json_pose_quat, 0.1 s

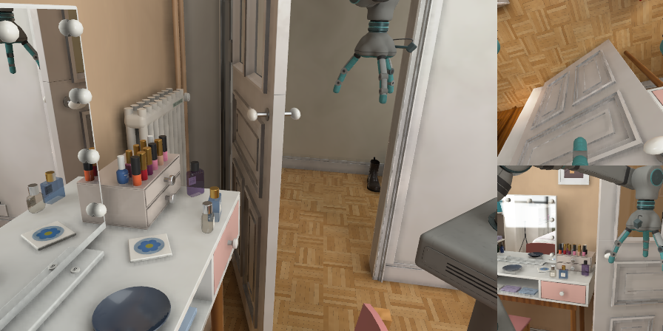R 585 -132 279, 0 0 -100, 0 100 0, 184, tips 0 -106 179, 91 53 179, -91 53 179. Camera -207 897 503, 76 -54 -37, -57 -82 2
{"arm": {"position": [0.585, -0.132, 0.279], "rotation": [0.000, 0.000, 1.000, 0.000], "gripper": 0.184, "thumb": [0.000, -0.106, 0.179], "index": [0.091, 0.053, 0.179], "middle": [-0.091, 0.053, 0.179]}}

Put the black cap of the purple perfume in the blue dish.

{"arm": {"thumb": [0.000, -0.105, 0.179], "index": [0.090, 0.053, 0.179], "middle": [-0.090, 0.053, 0.179]}}
